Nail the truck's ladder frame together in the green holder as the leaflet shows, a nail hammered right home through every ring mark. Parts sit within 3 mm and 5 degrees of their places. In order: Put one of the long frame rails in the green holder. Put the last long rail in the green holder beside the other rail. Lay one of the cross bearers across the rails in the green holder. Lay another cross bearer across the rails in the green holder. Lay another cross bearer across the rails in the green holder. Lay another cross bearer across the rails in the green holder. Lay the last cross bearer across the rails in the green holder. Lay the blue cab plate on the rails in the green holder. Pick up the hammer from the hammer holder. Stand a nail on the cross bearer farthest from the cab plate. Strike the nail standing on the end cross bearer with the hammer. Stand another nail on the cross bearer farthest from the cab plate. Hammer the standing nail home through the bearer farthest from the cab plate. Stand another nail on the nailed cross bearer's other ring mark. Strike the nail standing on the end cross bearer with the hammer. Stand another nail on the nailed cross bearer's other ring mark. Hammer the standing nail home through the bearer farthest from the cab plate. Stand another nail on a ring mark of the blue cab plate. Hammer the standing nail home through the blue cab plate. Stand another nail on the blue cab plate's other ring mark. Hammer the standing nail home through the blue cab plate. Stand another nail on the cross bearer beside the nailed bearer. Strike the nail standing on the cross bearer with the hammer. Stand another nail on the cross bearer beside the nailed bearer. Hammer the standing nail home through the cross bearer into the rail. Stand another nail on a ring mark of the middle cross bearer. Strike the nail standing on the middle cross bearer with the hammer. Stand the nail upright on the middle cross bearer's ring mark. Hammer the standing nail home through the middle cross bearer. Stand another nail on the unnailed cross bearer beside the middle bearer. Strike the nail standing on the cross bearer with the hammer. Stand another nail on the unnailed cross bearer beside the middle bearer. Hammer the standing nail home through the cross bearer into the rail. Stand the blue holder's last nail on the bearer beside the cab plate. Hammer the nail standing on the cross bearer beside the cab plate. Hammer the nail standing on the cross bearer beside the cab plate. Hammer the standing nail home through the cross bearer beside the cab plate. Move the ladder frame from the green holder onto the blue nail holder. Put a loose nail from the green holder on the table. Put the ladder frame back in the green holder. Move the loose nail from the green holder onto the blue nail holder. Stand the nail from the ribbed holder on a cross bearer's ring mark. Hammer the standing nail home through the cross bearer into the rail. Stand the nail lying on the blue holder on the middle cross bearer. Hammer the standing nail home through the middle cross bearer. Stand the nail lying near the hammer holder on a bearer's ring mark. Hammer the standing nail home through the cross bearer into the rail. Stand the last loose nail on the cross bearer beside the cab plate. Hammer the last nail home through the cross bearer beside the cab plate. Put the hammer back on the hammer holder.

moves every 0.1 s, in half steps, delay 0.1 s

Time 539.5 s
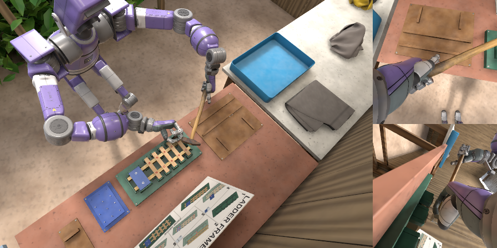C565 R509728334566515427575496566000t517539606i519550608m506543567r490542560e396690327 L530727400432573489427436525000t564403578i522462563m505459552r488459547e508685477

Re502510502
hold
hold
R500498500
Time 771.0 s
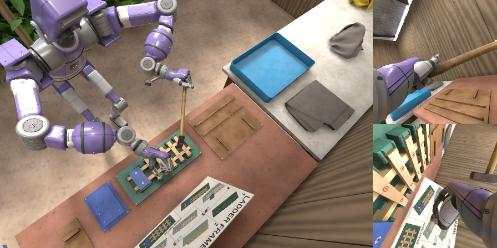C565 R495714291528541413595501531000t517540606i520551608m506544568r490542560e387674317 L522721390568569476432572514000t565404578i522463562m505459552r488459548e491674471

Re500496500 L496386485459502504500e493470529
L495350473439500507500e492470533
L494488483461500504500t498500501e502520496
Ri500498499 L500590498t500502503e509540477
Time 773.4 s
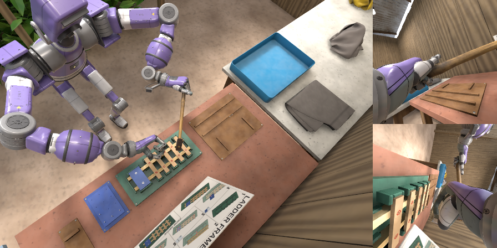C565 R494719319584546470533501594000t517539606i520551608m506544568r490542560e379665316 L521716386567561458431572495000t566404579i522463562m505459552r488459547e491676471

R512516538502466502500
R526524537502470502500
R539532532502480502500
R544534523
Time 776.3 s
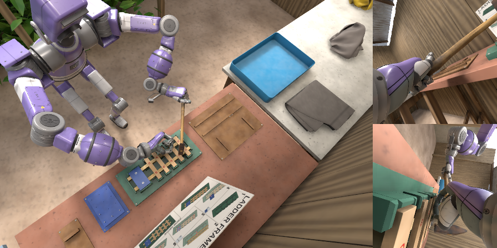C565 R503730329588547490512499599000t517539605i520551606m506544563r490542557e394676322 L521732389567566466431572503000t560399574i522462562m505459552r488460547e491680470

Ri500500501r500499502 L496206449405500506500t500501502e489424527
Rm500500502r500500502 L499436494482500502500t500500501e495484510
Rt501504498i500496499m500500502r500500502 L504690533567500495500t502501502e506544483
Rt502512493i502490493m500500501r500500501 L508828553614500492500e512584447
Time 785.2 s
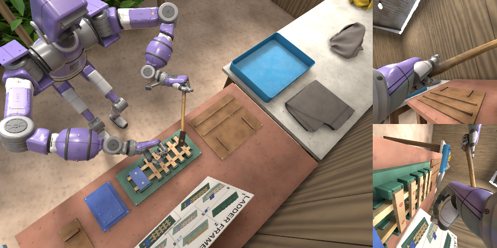C565 R495717307566544440567501574000t517539606i520551607m506544568r490541560e377670314 L521730387567566466431572503000t564403578i522463562m505459552r488459547e492680467

R503492468498534498500 L496558514520502498500e500520484
R504494466498536498500 L494332479447500506500t507509510e496446554
R505492468498536498500t501502500 L497200451407500508500e491414561
R506492466498536498500 L494204449403500505500t499502502e488422533
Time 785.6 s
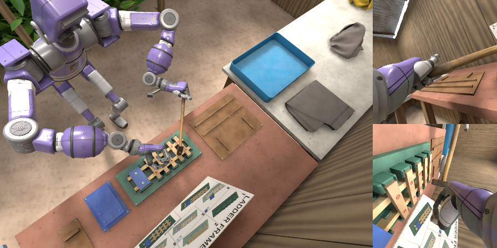C565 R495716299549543424584501555000t517539606i520551607m506544568r490541560e380673315 L521709383566555450430570484000t564403578i522463561m505459552r488459548e491676471

R503494468498534498500 L497434494480500502500t499501501e497482512
R507496471498530498500 L504688533567500495500t502502502e506548483
R509496477498522500500t500502499 L508826553614500492500e510588443
R504498482498516500500e515510506 L503784549600502491500e505584420
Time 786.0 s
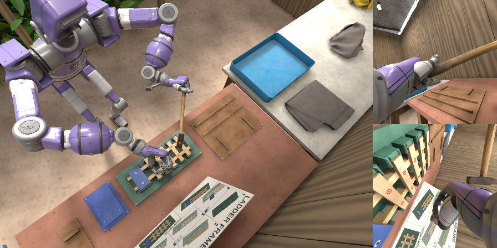C565 R496714292532542415594501535000t517539606i520551607m506544568r490541560e386675317 L521731387567566467431572505000t564403579i522463562m505459552r488459547e492681466

L494548513516502498500e501514492
R500500498500504500500 L492332479447500508500t507509510e496444554
L496196447406500510500e491408559
L494206449403502505500t498501501e489424531
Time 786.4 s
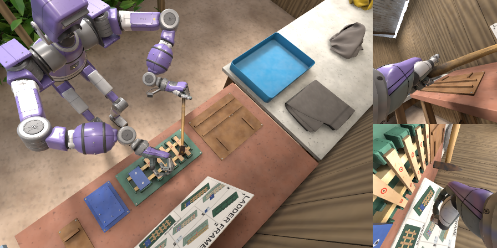C565 R496714291528541413595500531000t517539606i520551607m506544568r490541560e387676317 L521710383566556450430569485000t564403579i522463562m505459552r488459547e491675471

L497434494480500500500t499500501e497484510
L504690535567500495500t501502501e506546483
L508826553614500492500e510588443
L503786551602502491500e505588422
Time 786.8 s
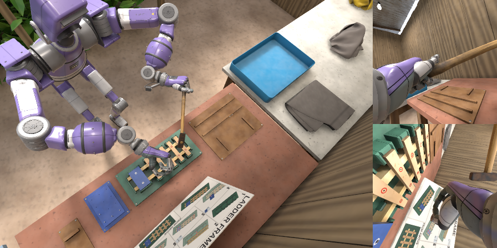C565 R496714291528541413595500531000t517539606i520551607m506544568r490541560e387676317 L521731387567566467431572504000t563403578i522463562m505459552r488459547e492681466

L496556514520502498500e501516490
L494332479447500508500e496444554
L497198451407500508500t508509510e491408559
L495206451405500506500t500501503e489420531
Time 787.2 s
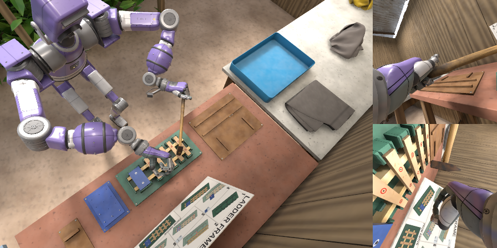C565 R496714291528541413595500531000t517539606i520551607m506544568r490541560e387676317 L521710383566555450430570485000t563403578i522463562m505459552r488459548e491676471

L497434494480500502500e497484512
R500502500 L504694535569500495500t501501501e506550481
L508826553614500492500e510590443
L503788549602502491500e505588420
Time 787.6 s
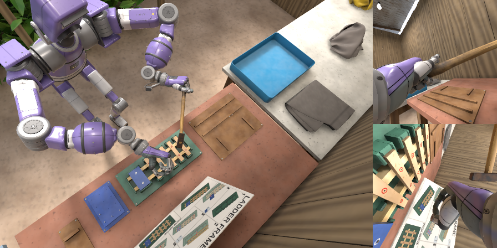C565 R496714291528541413595500531000t517539606i520551607m506544568r490541560e387676317 L521731387567566467431572504000t564403578i522463562m505459552r488459547e492681467

L494558513520502498500e501516488
L492332479447500508500e496444554
L496196449407500508500e491406559
L494208449405502506500t499501502e488424533
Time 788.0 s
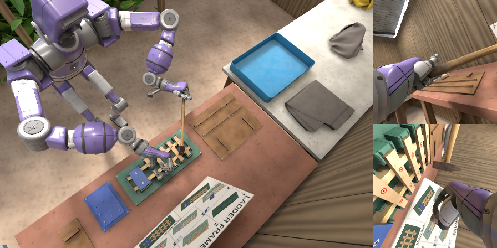C565 R496714291528541413595500531000t517539606i520551607m506544568r490541560e387676317 L521710383566556450430570485000t563403578i522463562m505459552r488459547e491676470

L497434494478502502500t499501501e496488516
L504694535567500493500t501502502e508548485
L508830555614500490500e511586441
L503792551604500491500e505588418
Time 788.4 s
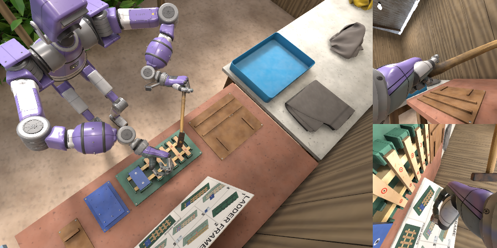C565 R496714291528541413595501531000t517539606i520551607m506544568r490541560e387676317 L521732387568566467431573505000t563403578i522463562m505459552r488459547e492681466

L497550512518500498500e501516490
L494354483457500507500e498450554
L498338478457500505500e497444548
Rt501502499 L497422488t500501502e498470518
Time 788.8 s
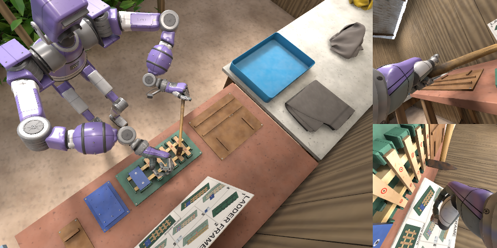C565 R496714291528541413595500531000t517539606i520551607m506544568r490541560e387676317 L520721386567561457431572494000t563402578i522463561m505459552r488459548e492679470

Lt501502502
Lt501501501
R500500500
hold
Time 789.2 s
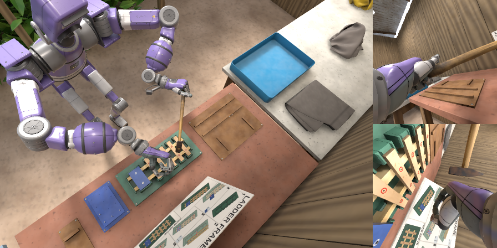C565 R495714291528541413595500531000t517539606i520551607m506544568r490541560e387676317 L520720386567562459431572496000t564404579i522463562m505459552r488459547e491678469

L498496502
L498494502494500501500
hold
hold
hold
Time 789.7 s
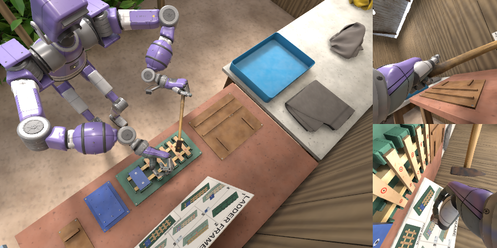C565 R495714291528541413595500531000t517539606i520551607m506544568r490541560e387676317 L520720386567562459431572496000t564404579i522463562m505459552r488459547e491678470

L499362476445500506500e494468515
L498268460411500508500e490444519
L495432491472500501500t498499500e497486508
L500698534567500497500t501502502e508552485
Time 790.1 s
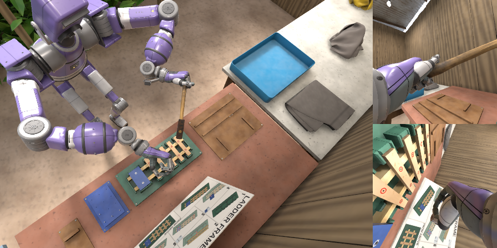C565 R495714291528541413595500531000t517539606i520551607m506544568r490541560e387675317 L520690380566544439430565471000t563402578i522463561m505459552r488459548e491672472

L508828553611500494500e510590443
L504796551604500491500e507588422
L497550512518502498500e500518486
L494330479447500508500e496446556
